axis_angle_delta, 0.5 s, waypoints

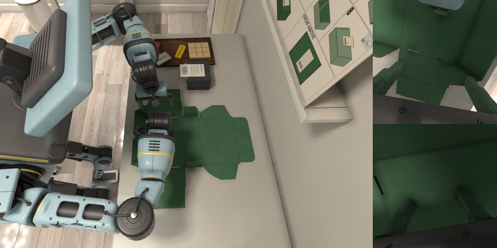R 475 -24 15, 1 0 -100, -2 100 0, 76. L 456 127 103, 11 0 -99, -99 0 -11, 110. Base. Camera 507 -408 898, 7 48 -87, 100 -9 3

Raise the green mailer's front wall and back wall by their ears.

right position: 0.0 0.0 -1.2; rotation: 0.22 0.97 -0.06 1.0; gripper: 7.6
left position: 4.0 0.0 -1.6; rotation: -0.06 -1.00 0.00 4.0
base: 0.0 0.0 0.0
